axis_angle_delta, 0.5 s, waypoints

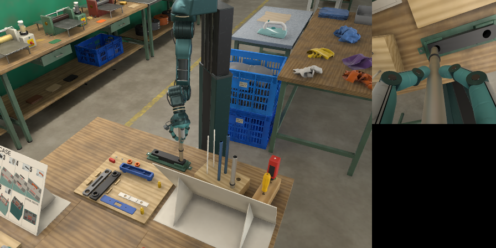R 257 355 191, 0 0 -100, -14 -99 0, 17, tips 0 -16 153, 15 9 152, -15 8 153. Base. Camera 703 1496 1166, -31 -75 -59, -92 40 -2

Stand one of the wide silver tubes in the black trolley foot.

position: 0.3 -0.5 -1.1; rotation: -0.86 -0.44 0.26 0.1; gripper: 0.2; thumb: 0.0 0.7 -0.3; index: -1.0 -0.5 -0.5; middle: 1.1 -0.7 -0.6
base: 0.0 0.0 0.0
